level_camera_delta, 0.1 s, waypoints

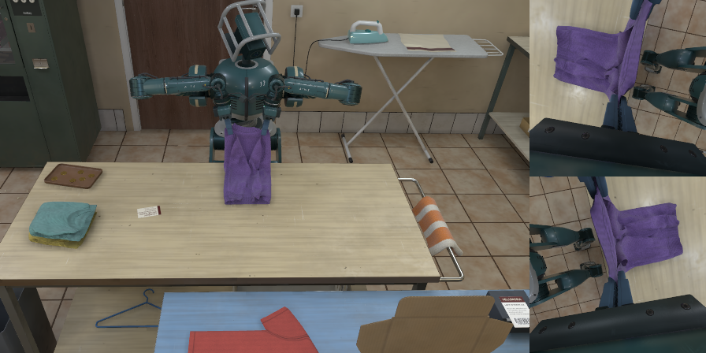R -110 1008 1676, 22 97 -11, 5 -12 -99, 3. L 29 1009 1680, -20 97 -12, -4 12 99, 3. Base. Camera 2050, 2 59 81, 100 -3 0

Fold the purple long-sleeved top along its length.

R501499486497500500497 L501499487506500501497
